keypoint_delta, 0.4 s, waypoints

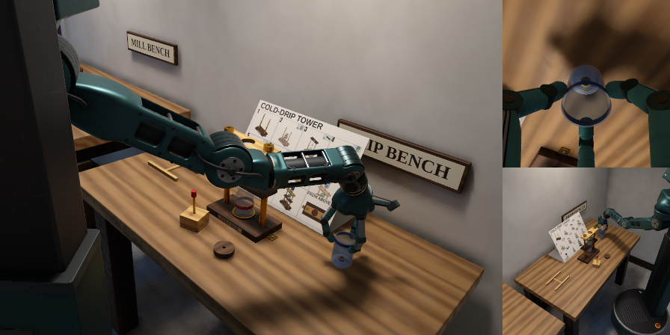R 271 608 825, 0 100 -1, -70 -1 -71, 49, tips 0 -33 152, 29 17 152, -28 16 152. Base. Camera 687, 3 45 89, 100 -6 0

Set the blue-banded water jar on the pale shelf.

R500400500489499490510500511t500511497i485492495m515491494 B500500500
